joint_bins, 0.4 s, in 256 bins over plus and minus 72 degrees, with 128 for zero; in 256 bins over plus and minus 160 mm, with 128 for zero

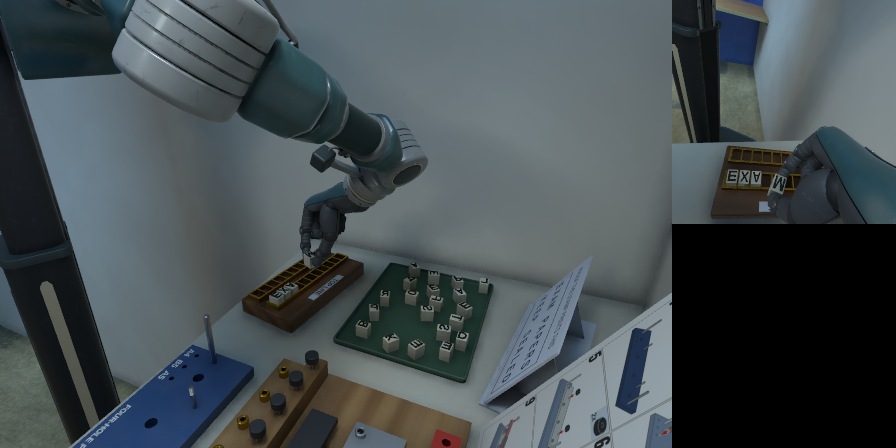R joints -2 76 -29 100 -69 72 99, 273 -313 103, -32 1 -95, 2 100 0, 7, tips 15 32 124, 16 62 125, 7 45 63, -10 42 56, -22 42 51. Torso joints 829. Base. Camera -39 -849 439, 51 76 -41, 82 -56 -2

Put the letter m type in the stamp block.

139 114 118 129 109 145 119 0 129 128 128 128 128 128 128 128 128 127 129 128 128 128 128 128 128 128 128
